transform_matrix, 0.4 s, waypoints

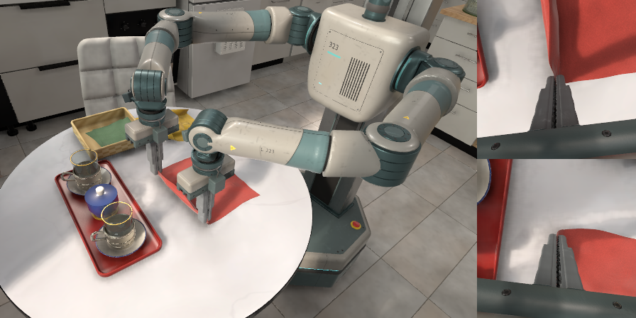R 706 -178 772, 0 0 -100, -100 0 0, 2. L 707 37 771, -1 0 -100, -100 0 1, 2. Camera 1058 428 1409, -58 -50 -64, -72 69 11
right matrix: 0.002 -1.000 -0.004 0.706 -1.000 -0.002 0.002 -0.178 -0.002 0.004 -1.000 0.772; gripper: 0.002
left matrix: 0.002 -1.000 -0.006 0.707 -1.000 -0.002 0.002 0.037 -0.002 0.006 -1.000 0.771; gripper: 0.002

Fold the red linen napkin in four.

right matrix: 0.002 -1.000 0.001 0.712 -1.000 -0.002 0.000 -0.178 0.000 -0.001 -1.000 0.768; gripper: 0.006
left matrix: 0.001 -1.000 -0.001 0.712 -1.000 -0.001 0.002 0.037 -0.002 0.001 -1.000 0.768; gripper: 0.005
